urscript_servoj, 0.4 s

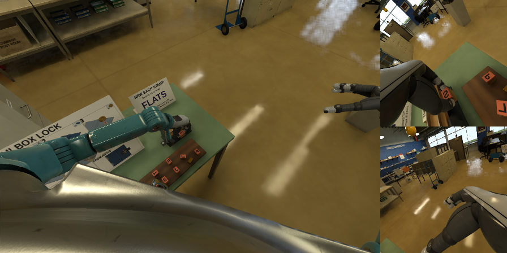R joints 12 25 18 115 56 -73 48, 492 -293 398, 33 79 -52, 91 -40 -4, 96, tips 15 -12 123, 21 106 124, 4 106 125. L joints 20 35 -49 99 27 -50 18, 423 154 108, 0 1 -100, -87 50 0, 10, tips 15 -29 124, 15 -65 125, 7 -44 64. Torso joints 523. Base. Head 16 57. Camera 85 19 727, 52 15 -84, 27 -96 0
servoj([0.2150, 0.4360, 0.3161, 2.0091, 0.9715, -1.2811, 0.8361]) # right
rq_move(0) # right
set_thumb([0.015, -0.012, 0.123]) # right
set_index([0.021, 0.106, 0.124]) # right
set_middle([0.004, 0.106, 0.125]) # right
servoj([0.3569, 0.6170, -0.8520, 1.7204, 0.4647, -0.8780, 0.3179]) # left
rq_move(228) # left
set_thumb([0.015, -0.029, 0.124]) # left
set_index([0.015, -0.065, 0.125]) # left
set_middle([0.007, -0.044, 0.064]) # left
set_torso([0.523])
set_base([0.000, 0.000, 0.0000])
set_head([0.2737, 1.0011])

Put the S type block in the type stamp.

servoj([0.6136, 0.7502, -1.0479, 1.5526, 1.2285, -0.7717, -0.5338]) # left
rq_move(255) # left
set_thumb([0.016, -0.041, 0.121]) # left
set_index([0.017, -0.053, 0.122]) # left
set_middle([0.007, -0.045, 0.063]) # left
set_base([0.000, 0.000, 0.0001])
set_head([0.2749, 0.9994])
